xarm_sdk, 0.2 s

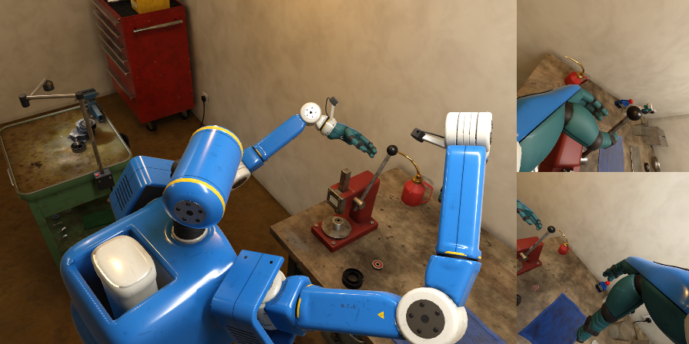R 517 -353 625, 0 0 -100, 100 0 0, 96, tips 15 -12 123, 21 106 124, 4 106 125. L 724 -2 412, -21 -97 -7, -83 15 54, 35, tips 15 -22 124, 21 -71 125, 4 -73 125. Base. Camera -276 -591 1254, 51 57 -64, 75 -67 1
right.set_servo_cartesian([517.4, -353.4, 625.0, -180.0, -0.1, 90.0])
right.set_gripper_position(850)
right.move_thumb(15.0, -12.0, 123.1)
right.move_index(21.2, 105.6, 124.3)
right.move_middle(4.0, 106.3, 125.3)
left.set_servo_cartesian([724.0, -1.6, 412.2, 96.9, -57.0, -18.2])
left.set_gripper_position(313)
left.move_thumb(15.3, -21.7, 124.1)
left.move_index(20.9, -71.3, 125.0)
left.move_middle(4.2, -72.8, 125.5)
base.move(0.0, 0.0, 0.0)

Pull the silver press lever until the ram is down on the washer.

right.set_servo_cartesian([517.3, -353.6, 625.1, -180.0, 0.0, 90.0])
left.set_servo_cartesian([727.3, -46.1, 411.1, 96.3, -56.6, -17.5])
left.set_gripper_position(325)
left.move_thumb(15.3, -20.5, 124.2)
left.move_index(20.9, -72.0, 125.1)
left.move_middle(4.2, -73.1, 125.4)
base.move(0.1, 0.0, 0.0)
